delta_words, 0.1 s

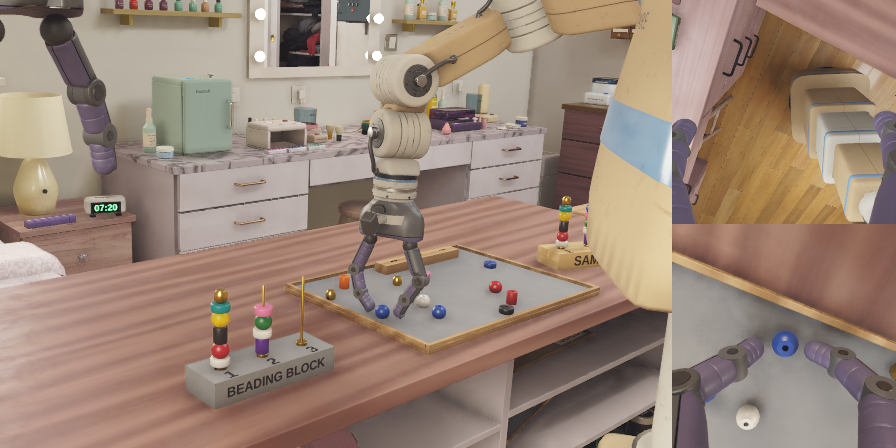R 81 383 1056, -4 100 -7, -87 0 49, 29, tips 0 -23 146, 0 23 147. L -191 103 508, 0 100 0, 36 0 93, 126, tips 0 75 146, 0 -74 147. Base. Camera 410, 1 25 97, 100 -4 0

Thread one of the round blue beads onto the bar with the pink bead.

R left 1 down 2 tipaway 0t500501500i500499500 L right 0 tipaway 0
